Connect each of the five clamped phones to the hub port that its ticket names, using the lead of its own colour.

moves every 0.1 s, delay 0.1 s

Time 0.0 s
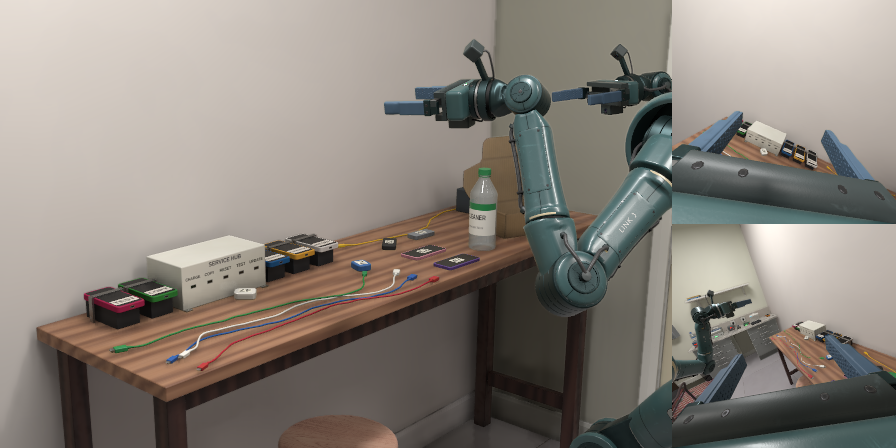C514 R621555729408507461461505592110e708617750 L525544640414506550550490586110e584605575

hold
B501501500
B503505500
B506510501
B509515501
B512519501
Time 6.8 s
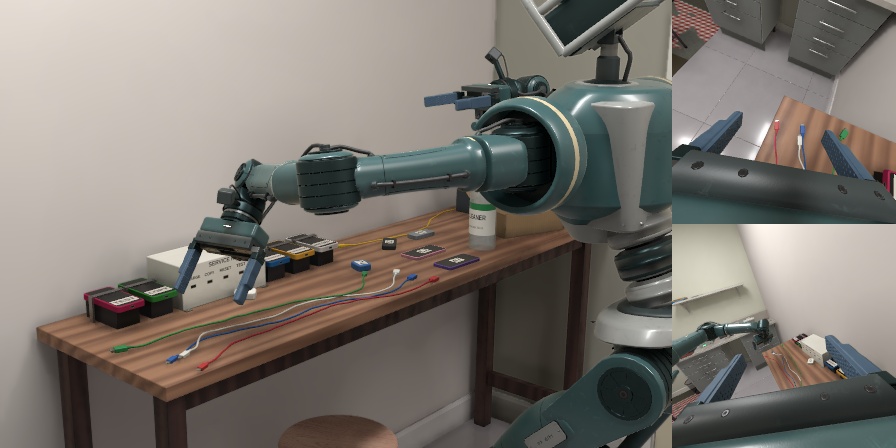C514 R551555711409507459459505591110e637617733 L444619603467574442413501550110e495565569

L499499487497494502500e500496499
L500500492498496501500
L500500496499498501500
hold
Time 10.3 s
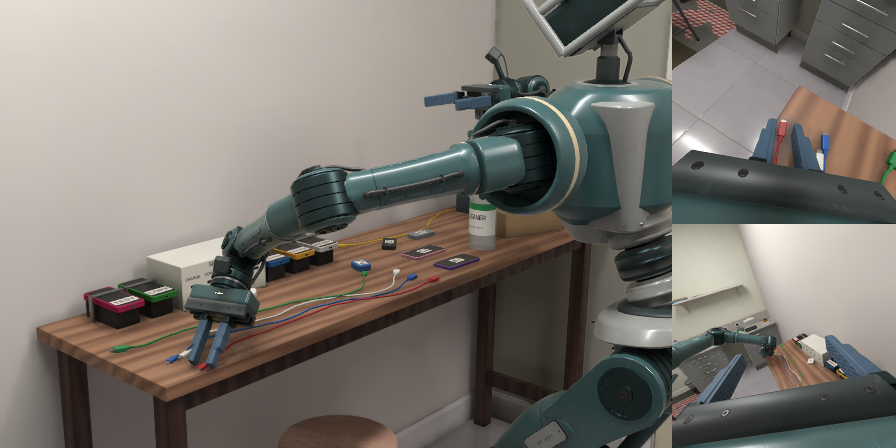C514 R551555711409507459459505591110e637617733 L442645598472571435408499539022e493574577

hold
hold
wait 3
L500500500500500500478
hold
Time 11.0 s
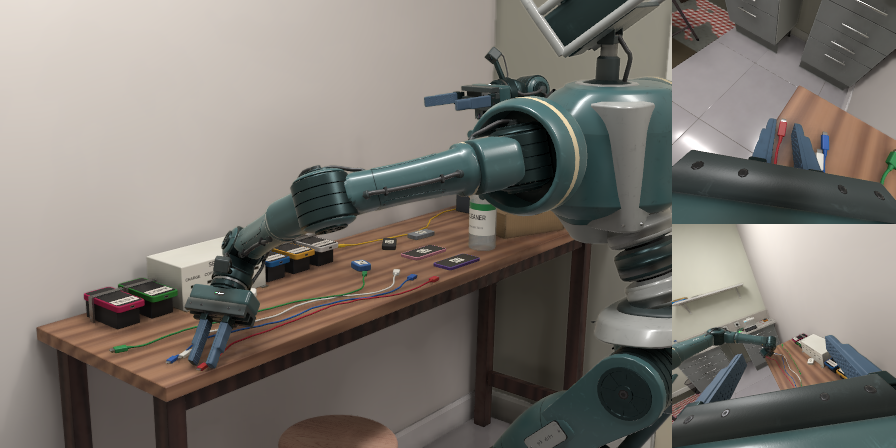C514 R551555711409507459459505591110e637617733 L442645598472571435408500539023e493574577

hold
hold
hold
hold
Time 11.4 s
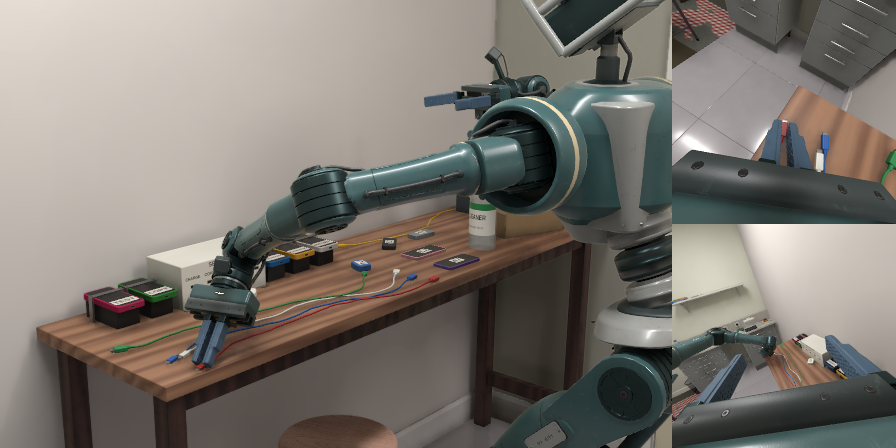C514 R551555711409507459459505591110e637617733 L442645598472571435408500539009e493574577

L498492502500501500500
L495485505500502500500
L493482507500507500500
L492483508500513500500
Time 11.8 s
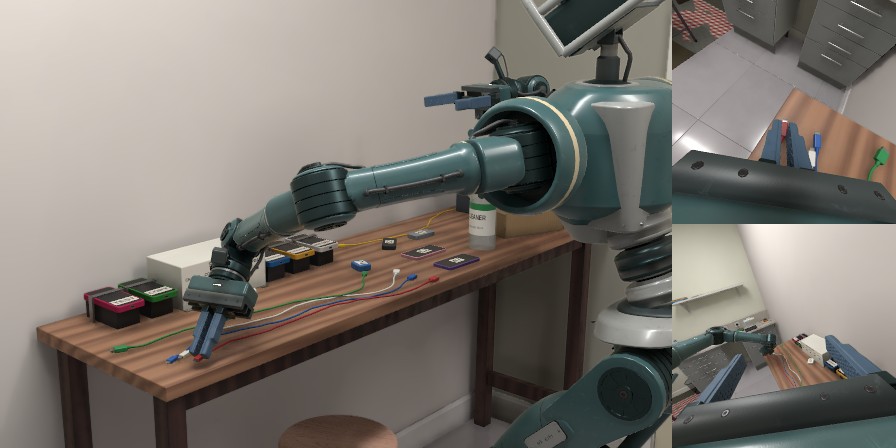C514 R551555711409507459459505591110e637617733 L440641599471571436409500541009e493572576

L490483510500516500500
L489484511500517500500
L489486513500518500500
L488487513500518500500
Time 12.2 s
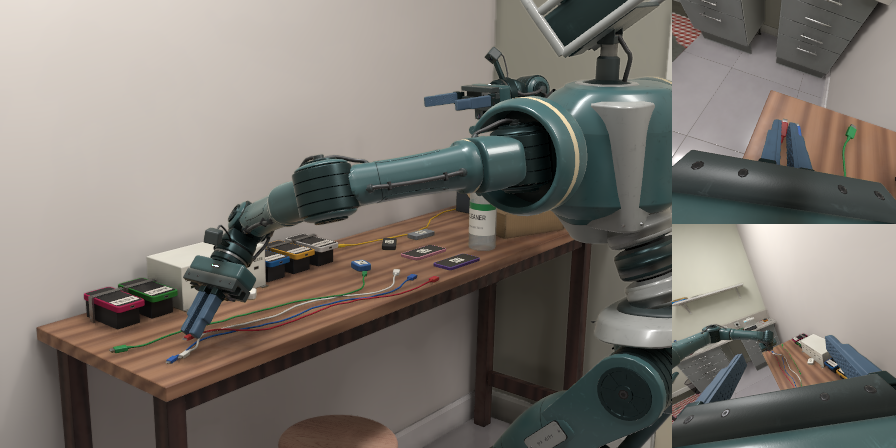C514 R551555711409507459459505591110e637617733 L436633604456571445422500562009e494569573

L488489514500518500500
L489491514501518500500
L489492514501518500500
L489494514500517500500
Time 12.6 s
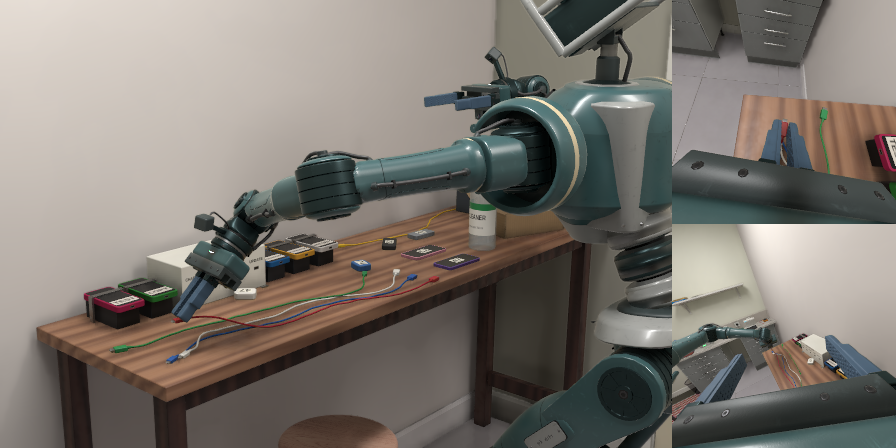C514 R551555711409507459459505591110e637617733 L431629610442571460442499582009e495567569

L489496514500517500500
L489497514500518500500
L490498514500518500500
L490499514501518500500
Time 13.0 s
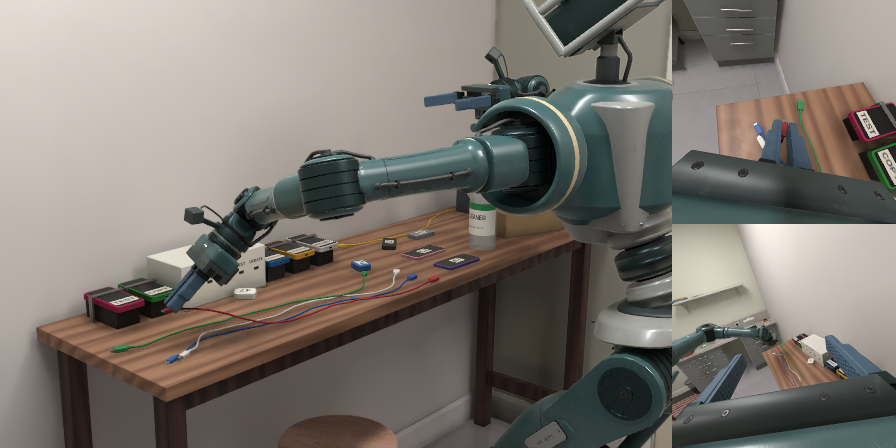C514 R551555711409507459459505591110e637617733 L426627616433571476466500594009e496566566

L491501514501518500500
L492502513500518500500
L492503512500518500500e502497495
L492504512501518500500e501497497
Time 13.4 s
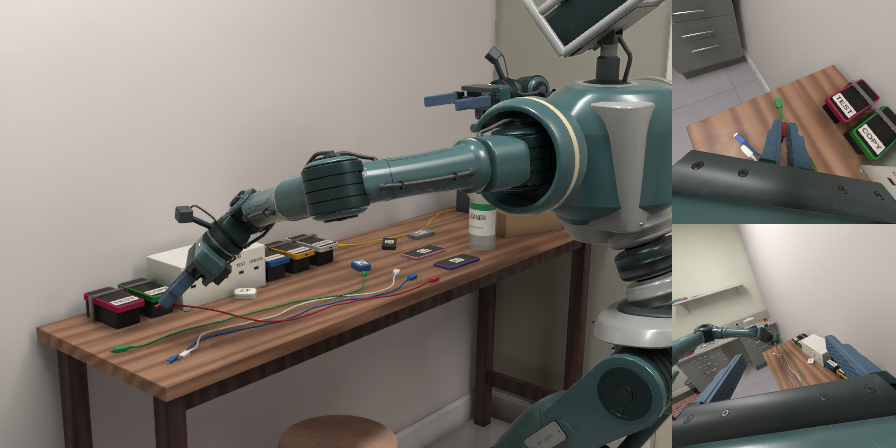C514 R551555711409507459459505591110e637617733 L422627622429571495493500600009e497566563

L493505512501518500500
L493506511500518500500
L493507511500517499500
L494507511500518499500
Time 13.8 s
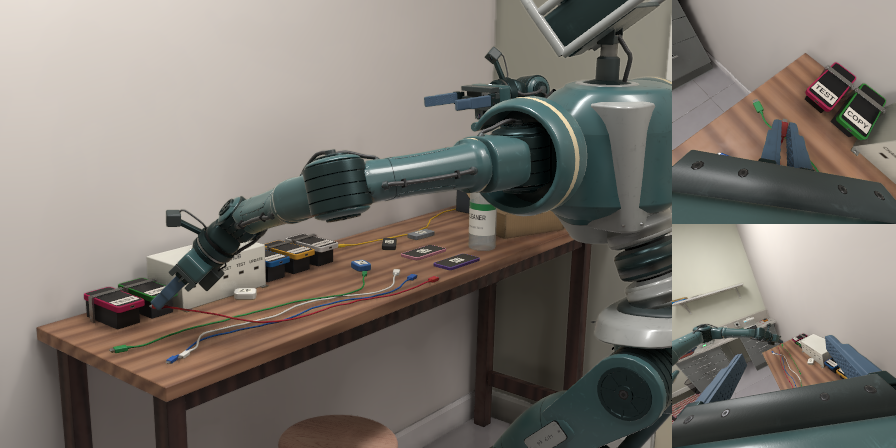C514 R551555711409507459459505591110e637617733 L419629628431571515521500598009e498565562

L494507511500518500500
L494508510500518500500
L493508511500518500500
L493507511500518500500
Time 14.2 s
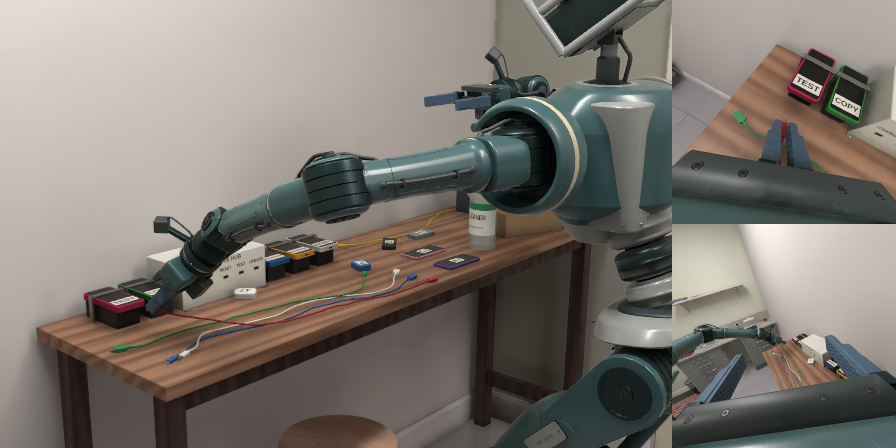C514 R551555711409507459459505591110e637617733 L416633633438571533547500588009e497566562

L493506510500517500500
L493505509500514500500
L493505508500511500500
L494504507500507500500
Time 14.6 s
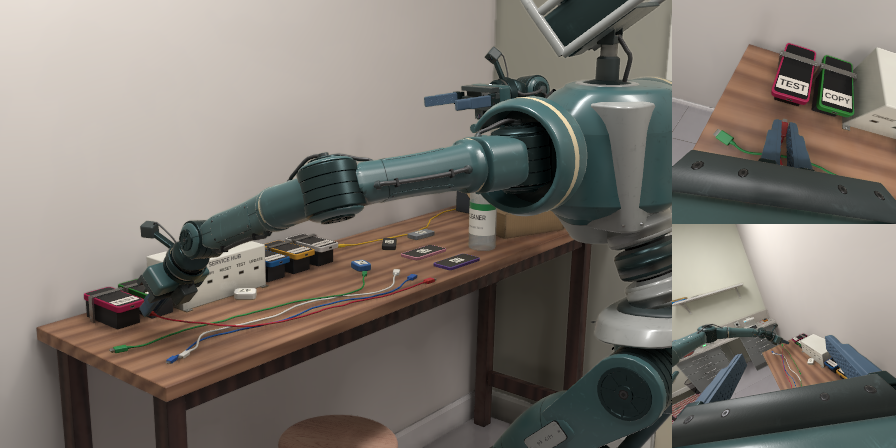C514 R551555711409507459459505591110e637617733 L413635637447571546566500576009e496567567

L497502505
L499501501500501500500
L500500500
hold
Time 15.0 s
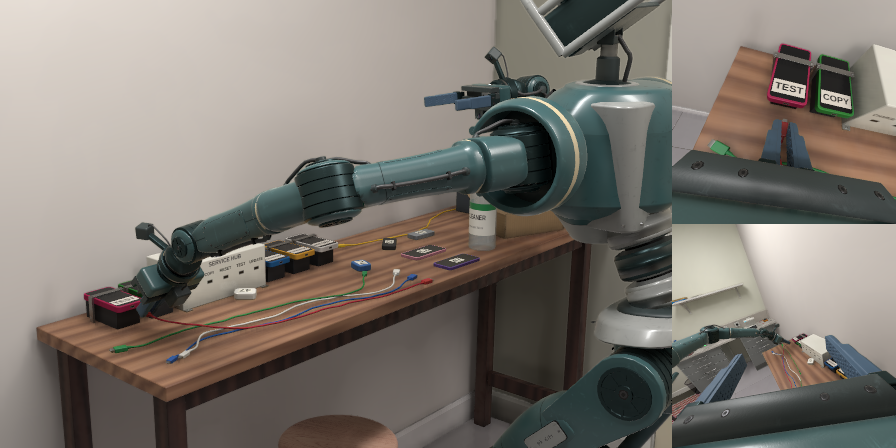C514 R551555711409507459459505591110e637617733 L411636638449571549569500572009e495569569

hold
L495497502
L491495505
L491497507
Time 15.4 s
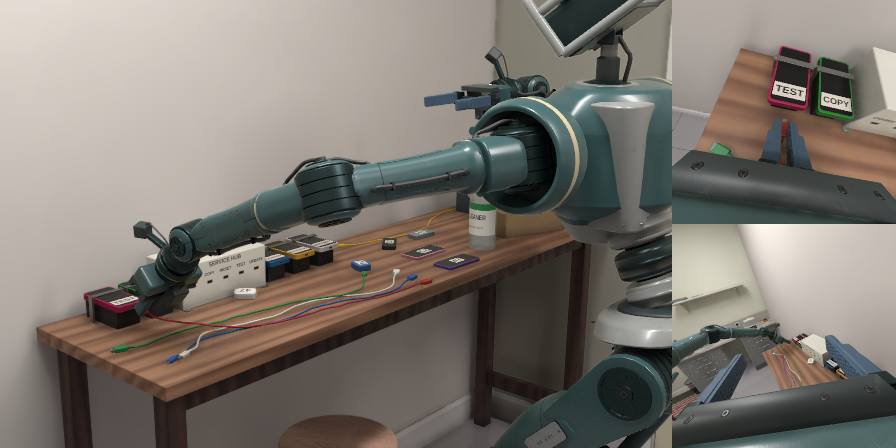C514 R551555711409507459459505591110e637617733 L410635639449571549569500572009e494569570

L493500506
L494500506500500501500
L494499506501500501500
L495499506501500501500
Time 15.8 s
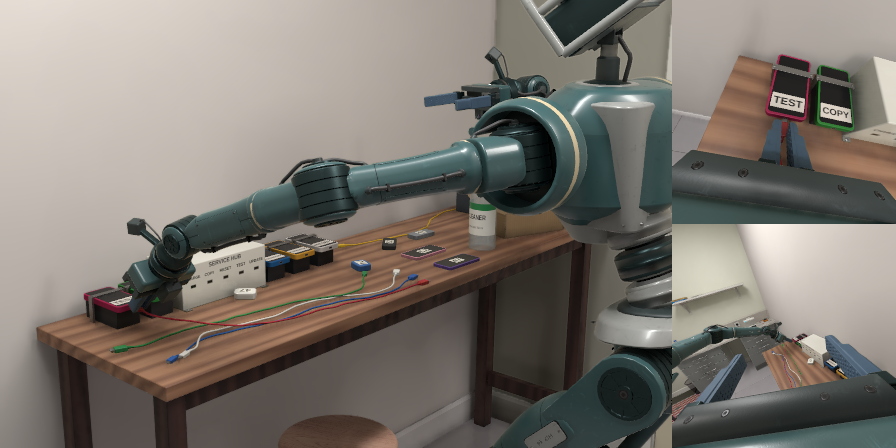C514 R551555711409507459459505591110e637617733 L407635642449571549569500572009e493570574

L494498507
L493497508502500502500
L492496510
L490495512503500503500
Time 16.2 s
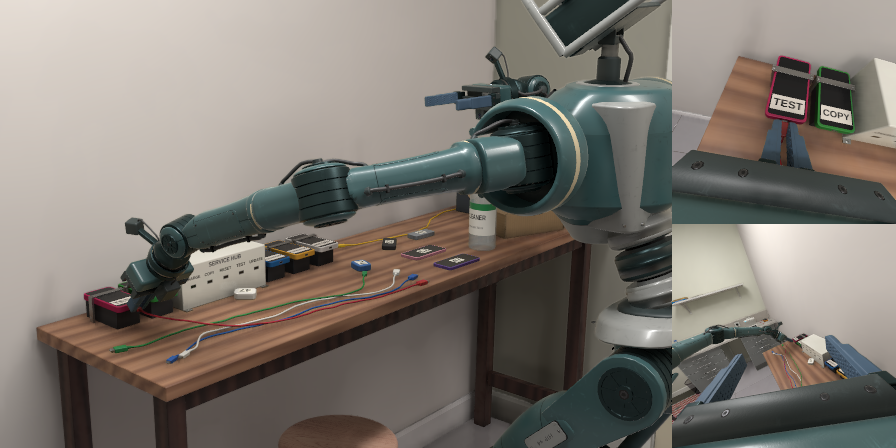C514 R551555711409507459459504591110e637617733 L406635642449571549569500572009e493571576

L490494513504500504500
hold
hold
L496497506502500502517
